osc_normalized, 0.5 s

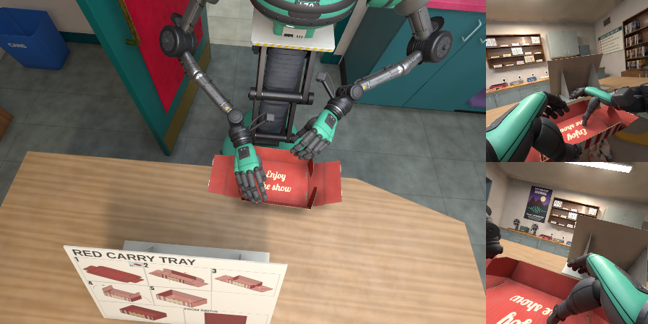R 528 -66 46, 56 47 -69, 79 -4 61, 96, tips 18 -6 124, 21 106 124, 4 107 125, -13 107 122, -28 103 103. L 399 24 95, 33 -61 -72, -86 13 -50, 61, tips 15 -9 125, 21 -85 126, 4 -86 125, -12 -86 122, -27 -88 109. Base. Camera 777 -133 765, -41 0 -91, -8 100 4

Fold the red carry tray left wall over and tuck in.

[0.000, 0.000, 0.000, 0.000, 0.000, 0.000, -0.99, 0.000, 0.000, 0.000, 0.000, 0.000, 0.000, 0.000, 0.000, 0.000, 0.000, 0.000, 0.000, 0.000, 0.000, 0.000, 0.060, -0.169, -0.328, -0.004, 0.046, -0.034, -0.27, 0.000, 0.000, 0.000, 0.000, 0.000, 0.000, 0.000, 0.000, 0.000, 0.000, 0.000, 0.000, 0.000, 0.000, 0.000, 0.000, 0.000, 0.000]
